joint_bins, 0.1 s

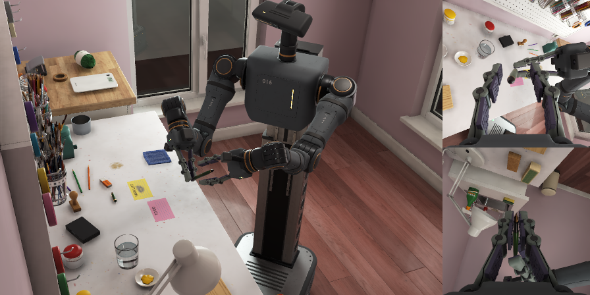R joints 36 6 111 39 -99 -38, 606 -116 365, 58 54 -61, -78 58 -24, 8. L joints 62 -9 64 57 -101 -7, 636 -53 416, 5 -87 -49, -66 -40 64, 44. Torso joints 754. Camera 1808 466 1346, -78 -31 -55, -39 92 3

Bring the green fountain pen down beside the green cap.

128 128 128 128 128 128 0 128 129 126 128 128 127 10 128
